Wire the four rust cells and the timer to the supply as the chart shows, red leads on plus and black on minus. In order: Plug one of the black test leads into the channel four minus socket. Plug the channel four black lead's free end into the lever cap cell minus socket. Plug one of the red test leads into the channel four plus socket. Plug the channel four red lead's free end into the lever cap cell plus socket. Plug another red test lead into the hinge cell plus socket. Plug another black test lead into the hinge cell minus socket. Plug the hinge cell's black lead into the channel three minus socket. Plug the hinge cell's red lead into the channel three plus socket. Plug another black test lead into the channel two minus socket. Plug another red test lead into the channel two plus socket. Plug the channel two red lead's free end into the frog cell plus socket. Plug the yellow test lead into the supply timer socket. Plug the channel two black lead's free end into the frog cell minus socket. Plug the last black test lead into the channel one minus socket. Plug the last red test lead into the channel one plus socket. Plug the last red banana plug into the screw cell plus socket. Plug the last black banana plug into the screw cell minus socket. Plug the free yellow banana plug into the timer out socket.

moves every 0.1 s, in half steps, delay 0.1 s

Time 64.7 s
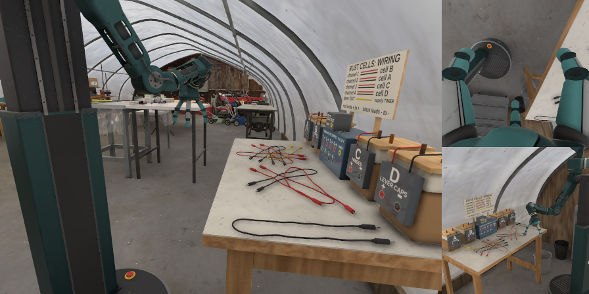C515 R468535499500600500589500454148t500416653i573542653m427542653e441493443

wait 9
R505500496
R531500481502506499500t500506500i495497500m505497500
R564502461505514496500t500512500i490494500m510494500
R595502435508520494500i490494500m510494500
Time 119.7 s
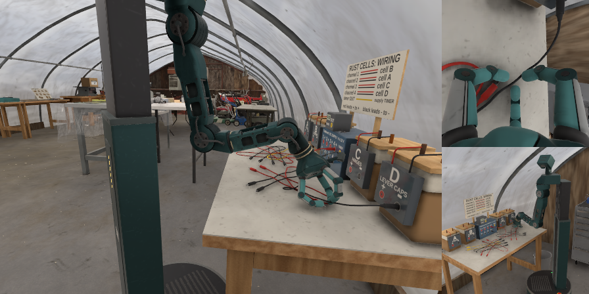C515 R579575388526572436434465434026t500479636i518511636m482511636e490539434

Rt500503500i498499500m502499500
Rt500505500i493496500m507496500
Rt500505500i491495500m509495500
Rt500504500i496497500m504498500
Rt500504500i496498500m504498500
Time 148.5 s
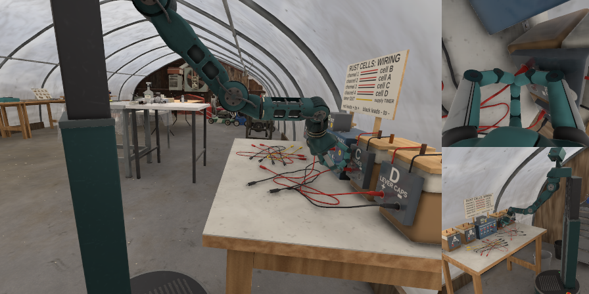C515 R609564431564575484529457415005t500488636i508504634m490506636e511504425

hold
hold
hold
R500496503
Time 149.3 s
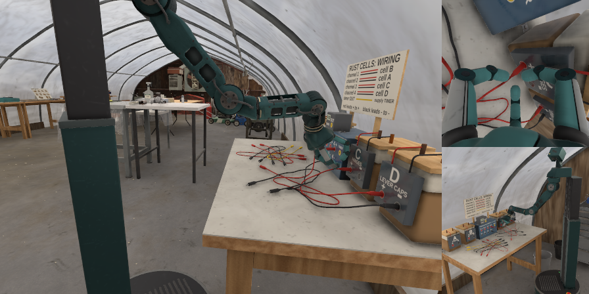C515 R605559432564575486533456416025t500479637i518510637m482510637e508507425

R469472503477444501500
R467486499480438498500
R466494494483436499500
R469496492485436497500
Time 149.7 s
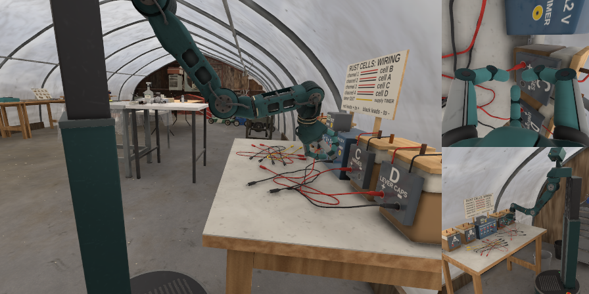C515 R598553433568573503562444445025t500480637i518511637m482511637e505510424

R471496493488434495500
R469498492490434495500
R472498492492436497500
R472500492493434495500
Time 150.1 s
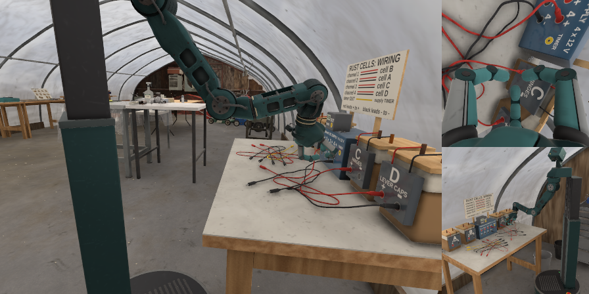C515 R591552432563572530578438486025t500480637i518511637m482511637e503510420

R472502492494434492500
R471502493492436488500
R472504492492436491500
R474506494492434497500
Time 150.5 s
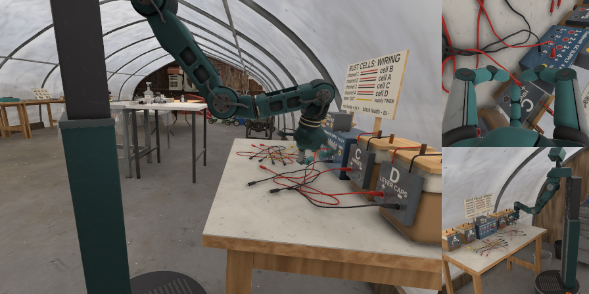C515 R584553431546571553570434527025t500480637i518511637m482511637e505509417

R478506493495436507500
R479508491495438515500
R478508493495436515500
R475510492493434511500
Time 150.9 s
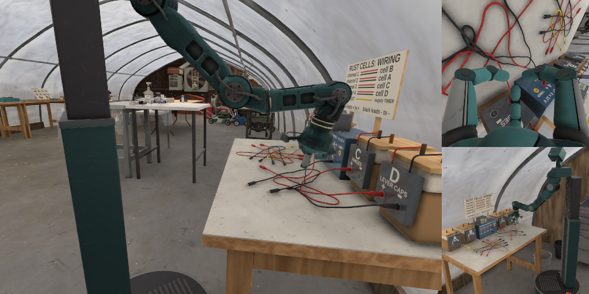C515 R578555429512575565551439560025t500480637i518511637m482511637e514501414

R474510491492436506500
R474510491491436505500
R472510492488434505500
R469512492487434506500
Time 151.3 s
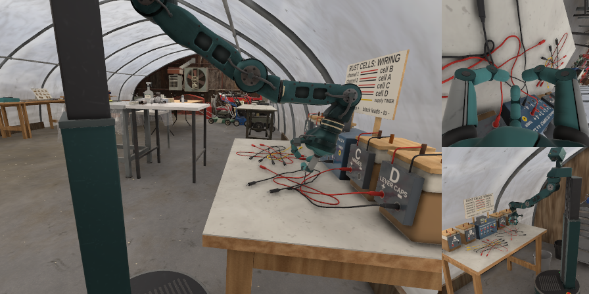C515 R571557427476578558519445581025t500480637i518511637m482511637e523490416

R469514492485436505500
R472518489483436504500
R478524490480438501500
R484526490479440500500
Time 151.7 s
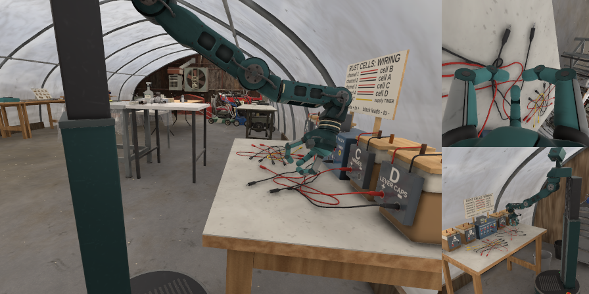C515 R564561424450582530478455586025t500480637i518511637m482511637e525488422

R481528490477444498500
R479528491476450497500
R482530494480464496500
R489530496488478495500
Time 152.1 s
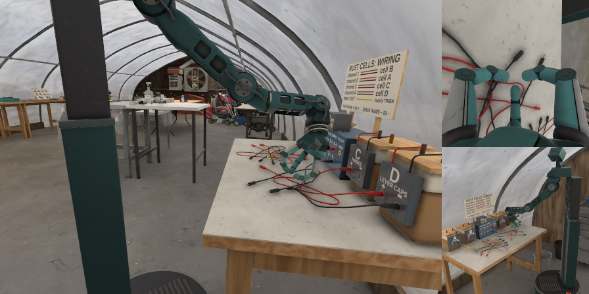C515 R560567421447584494444470577025t500480637i518511637m482511637e518498431

R495522497493490498500
R499512498
hold
hold
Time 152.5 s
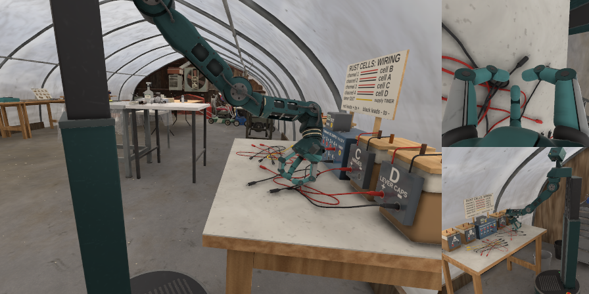C515 R559571420448585487438474574025t500480637i518511637m482511637e514501433

hold
R480510498502496499500
R462522496500494500500
R455526494500494500500
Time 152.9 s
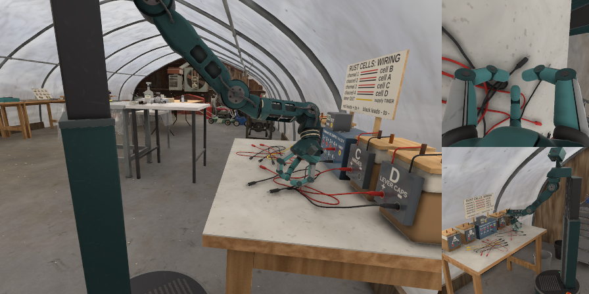C515 R556573420449585486436474573025t500480637i518511637m482511637e512503432

R462524493500494500500
R478524495
R493522498
R500520500
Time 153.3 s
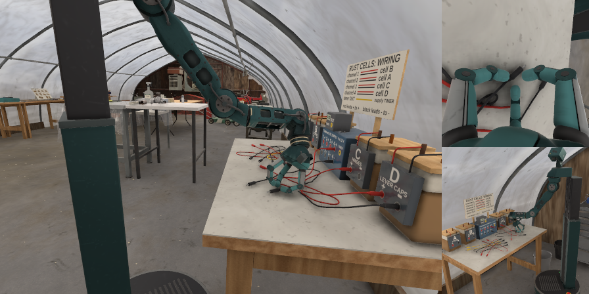C515 R550578418449585484434474571025t500480637i518511637m482511637e504510432

R500516500
hold
R500506500t500505500i495497499m504498500
hold
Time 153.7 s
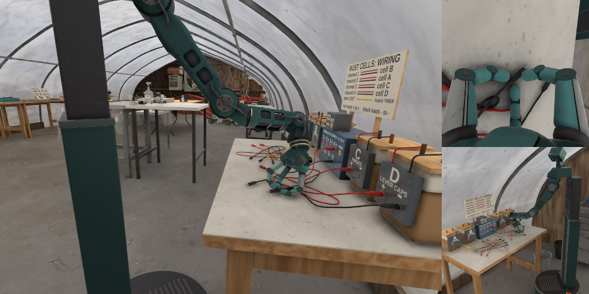C515 R550580418450585485434474570025t500480636i518511637m482510636e504509432

hold
R499506498t500504500i496498500m504498500
Rt500504500i496498500
Rt500504500i496498500m503498501
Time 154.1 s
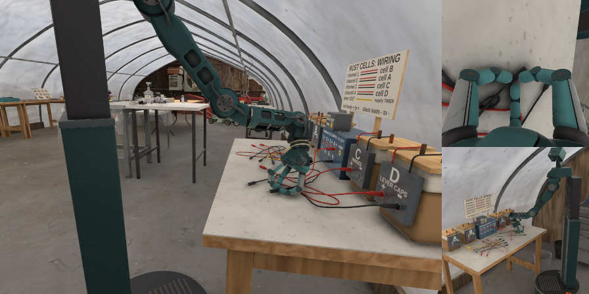C515 R550580419450585485434474570013t500486636i513508636m487508636e504509432

Rt500504500i498499500m503498501
Rt500499500i500500501m504498501
Ri501500500m504498500
Rt500500499m500500499
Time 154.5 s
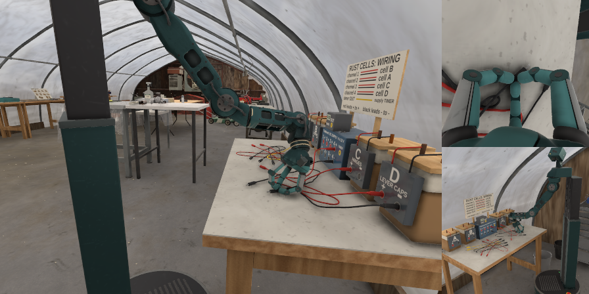C515 R550580419450585485434474570009t500488637i512507636m490506637e505509432

Rt500504498i496498498m504498497
Rt500505498i495497498m504498497
R496498498i495497498
R496488498m505497496
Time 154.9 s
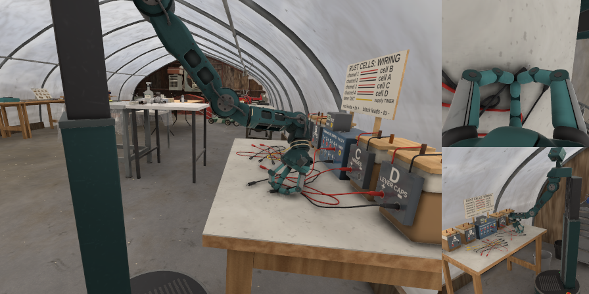C515 R550580419450585485434474570007t500488637i510506635m490506636e505509432

R500474500498500504500t500505497m506497495
R501462502498500510500t500505497i496498498m507496495
R501458502496500514500t500506496i496498497
R500462500496500514500m508496494
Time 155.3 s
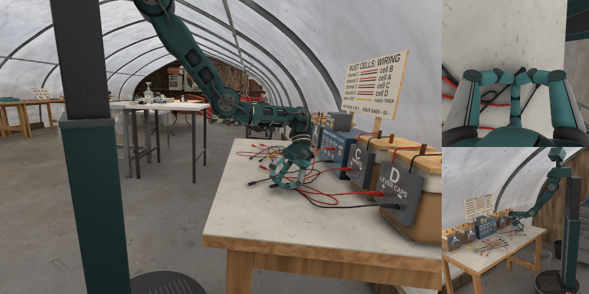C515 R550574418446582484435472571004t500489637i508505634m490506637e505509432

R500472500498500510500t500506496i497498498
R500488500
hold
hold
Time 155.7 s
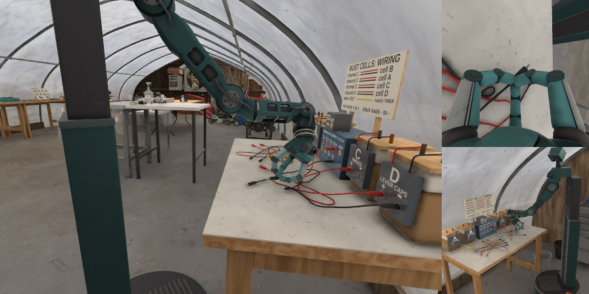C515 R550569418441579482437469571002t500490636i506503633m491505636e508506433

R507488499504506502500
R513476500510518502500
R520474499515534503500
R527478498522550505500
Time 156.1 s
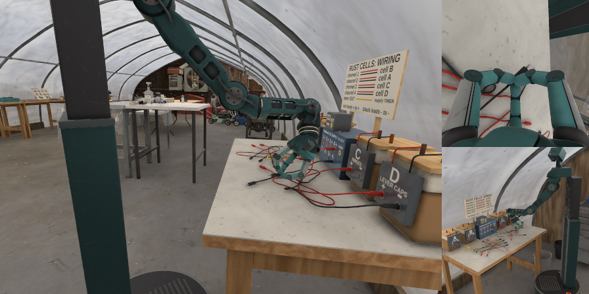C515 R552566419439579492445465575002t500490636i506503633m491505636e511504431

R528480499525558502500t500506496i497498499m508495494
R526482499523562499500t500507495i496498498m509495493
R523486499520564496500t500506496i497498499m508495494
R524486501518564493500t500507496i496498498m510494493
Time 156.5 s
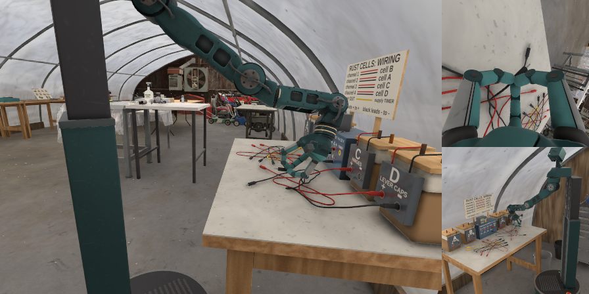C515 R558562420444576533482450585002t500490636i506503633m491505637e523492422

R524490501515564493500i497498498m509495494
R524492501513564494500t500506496i497498499m508495494
R524492501510564494500t500507496
R523492502509566492500
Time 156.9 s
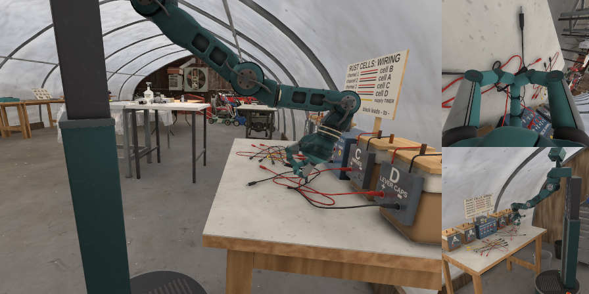C515 R564559421472573562520441578002t500490637i506503633m491505637e521492413

R520494502507566489500i497498498
R520494502504564489500t500508495i496497497m510494493
R520494502504564486500t500509494i495497496m511494491
R521496500503564485500t500508494i495497497m510494492
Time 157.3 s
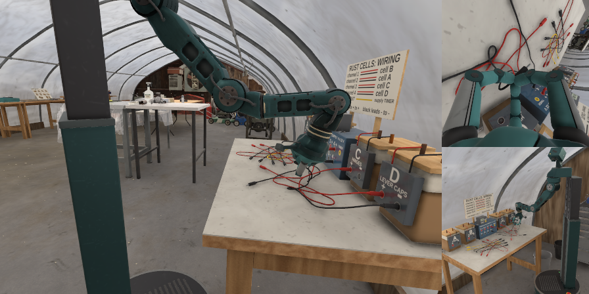C515 R570558421512571569549435558002t500490637i506503634m491505637e510504410

R521496500503564492500t500509494i494497496m511494491
R524494501507566499500t500507495i496498498m509495493
R526496499507566505500
R526496499505564509500
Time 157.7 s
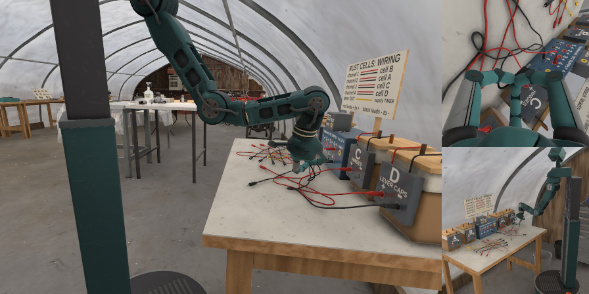C515 R576556421547568556568431526001t500490637i506503634m491505637e499512412

R526496499506566508500
R526498499507566505500
R527498498507566505500
R526500496507566505500
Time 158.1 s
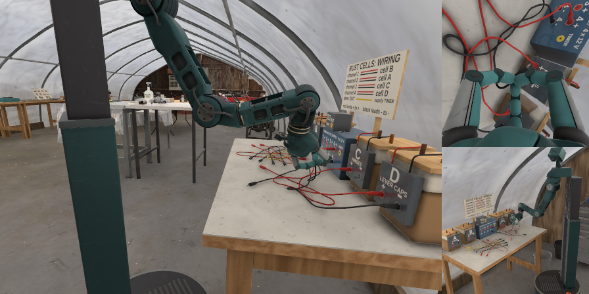C515 R582556420566569530575435487001t500490637i506503634m491505637e495515415

R527502495507566505500
R529506497510566505500
R527512495514566504500
R526518494517564504500
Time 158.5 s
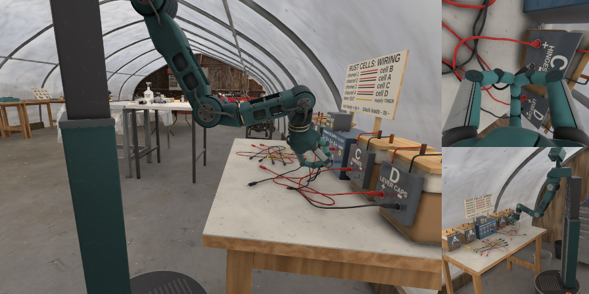C515 R589557419570571500560440448001t500490637i506503634m491505637e494516419

R523526493518562503500t500508495i496498497m510494493
R522528495520556502500t500508494i495497496m511494491
R527526495516538500500t500509494i494496496m512493491
R535522494510522499500t500510493i493496495m512493490
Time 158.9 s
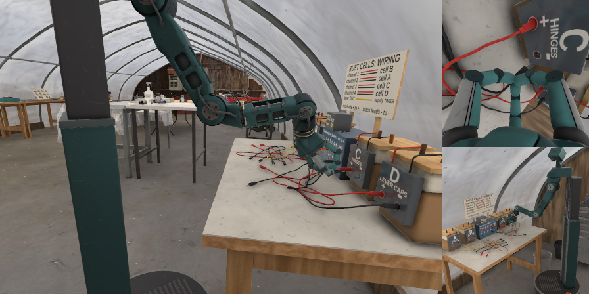C515 R594562417564574480532450419001t500490637i506503634m491505638e496515421

R529512494
R517502496502502499500
R509500498t500509494i495497496m511494491
Rt500508495i496498498m509495493
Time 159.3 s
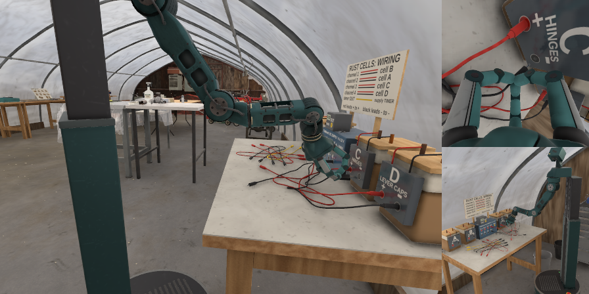C515 R599565416563575478526453416001t500490638i505503634m491505638e502511420

hold
hold
Ri496498497m510494493
hold
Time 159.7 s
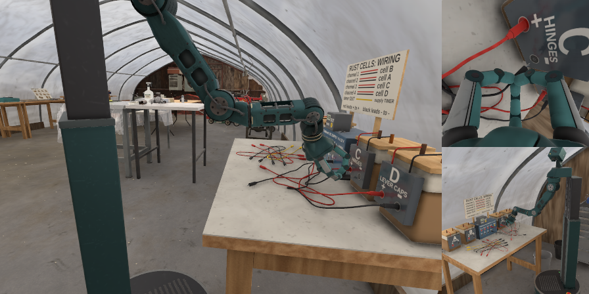C515 R600565416563574478526453416001t500490638i505503634m491505638e502511420

R501500502
R507498499
R516498497
R516500497
